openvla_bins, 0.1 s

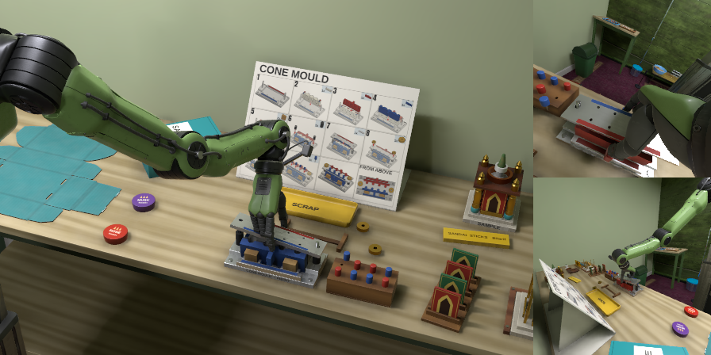R 24 127 1751, 20 84 51, -36 55 -76, 42, tips 15 7 124, 15 86 126, 6 43 74, -10 40 66. Base. Camera 1180, 1 -82 -57

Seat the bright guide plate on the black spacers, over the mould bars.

128 123 125 128 128 128 131 128 128 128 128 128 128 128 128 128 128 128 128 128 128 128
